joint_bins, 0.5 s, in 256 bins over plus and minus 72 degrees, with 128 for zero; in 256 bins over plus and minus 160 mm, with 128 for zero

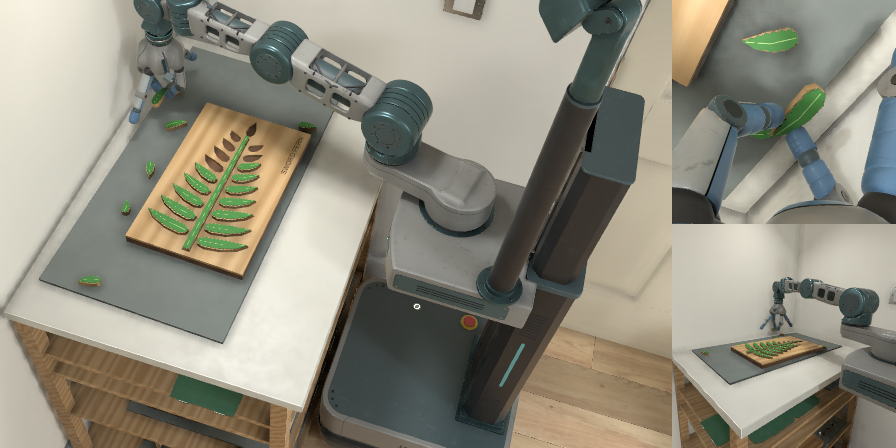R joints 14 -4 72 24 1 81 1, 773 -131 74, 3 -1 -100, 98 -19 4, 10, tips 0 -13 158, 115 0 146, 0 16 157, -117 0 144. Torso joints 594. Base. Camera 91 1109 1491, 11 -58 -81, -95 -29 8

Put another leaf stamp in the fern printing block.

152 93 100 180 125 107 112 0 128 128 128 127 128 128 128 128 128 127 128 127 128 128 128 128
